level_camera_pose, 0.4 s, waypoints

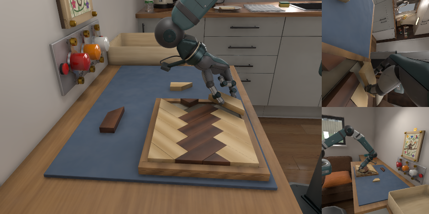R 177 310 620, 36 80 -47, 80 -1 60, 23, tips 15 20 125, 15 70 125, 7 44 65. Base. Camera 382, -1 48 88, 100 2 0
R544578405536580453580499560023t500500500i500500500m500500500 B500500500

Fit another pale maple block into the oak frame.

R544579405538578451579500561008t500506499i501494499
